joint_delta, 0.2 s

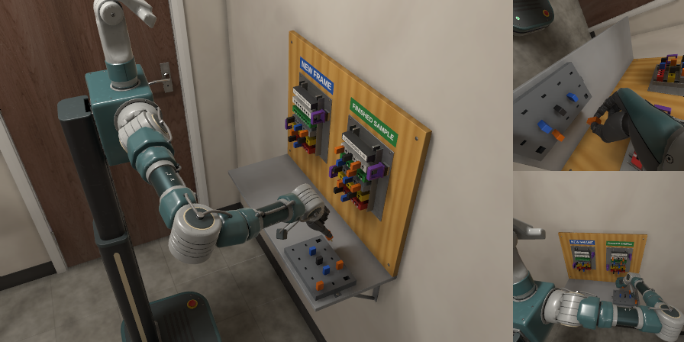R joints 29 83 -46 103 97 -43 -97, 496 -370 1011, 57 -24 -79, -1 95 -30, 0, tips 15 38 124, 17 58 125, 7 45 62, -10 43 56, -22 42 51. Torso joints 836. Base. Camera 10 -1183 1974, 26 74 -62, 94 -35 -3

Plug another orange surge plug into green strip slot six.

R476542491591384613590500t502515495i502485494m500500500r500500500l501499500 B500500500
